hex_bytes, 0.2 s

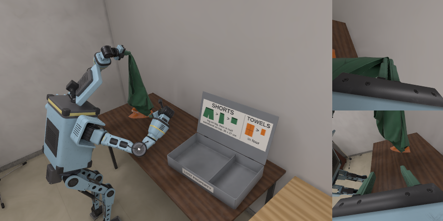R -176 932 1450, -52 48 71, 80 -1 60, 70. L -348 554 1779, 61 33 72, 60 -79 -14, 4. Base. Camera 1267, -5 53 85, 100 9 0

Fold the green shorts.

8008008008008008005CA7FD80480080A807549F2F800800800
